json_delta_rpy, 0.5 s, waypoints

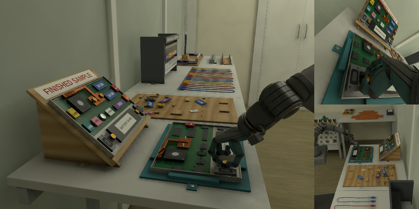R 493 294 782, 0 0 -100, 76 -65 0, 4, tips 14 27 90, 17 49 92, 6 38 53. Base. Camera 622 885 1124, 6 -95 -30, -100 -6 -1

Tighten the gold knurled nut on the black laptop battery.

{"arm": {"position": {"x": 0.1, "y": -1.0, "z": -0.7}, "rotation": {"roll": -0.1, "pitch": 0.0, "yaw": -4.7}, "grip": 0.00, "thumb": {"thumb_x": 4.9, "thumb_y": 16.6, "thumb_z": -8.6}, "index": {"index_x": 1.0, "index_y": -14.5, "index_z": -8.7}, "middle": {"middle_x": 0.0, "middle_y": 0.0, "middle_z": -0.1}}, "base": {"forward": 0.1, "left": 0.1, "turn_left": 0.0}}
